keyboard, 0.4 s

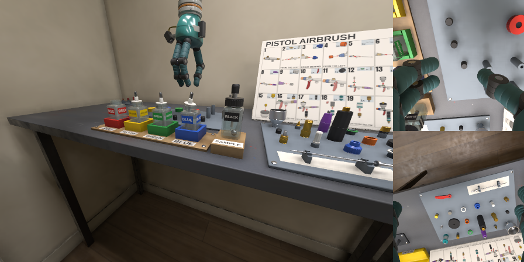R 245 -139 55, 0 100 0, -83 0 56, 126, tips 0 -75 146, 12 74 147, -12 74 147. L -16 -6 407, 0 100 -1, 53 1 85, 43, tips 0 30 146, 12 -30 147, -12 -29 147. Base. Head 34 20. Camera 121, 0 35 94, 100 0 0

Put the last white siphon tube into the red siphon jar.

L> d93 f12 w46
